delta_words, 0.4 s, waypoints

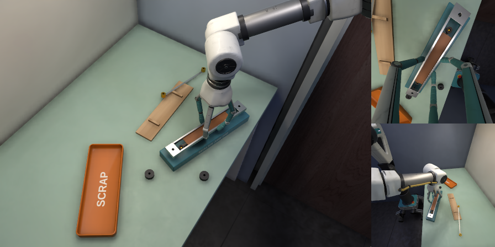R 113 813 561, 0 100 0, 63 0 -78, 47, tips 0 -32 205, 24 16 204, -24 16 204. Base. Camera 881, 4 82 58, 100 -5 0

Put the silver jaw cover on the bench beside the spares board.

R right 6 up 3 away 117 ccw 9 close 14t500512498i494492498m507492499 B500500500
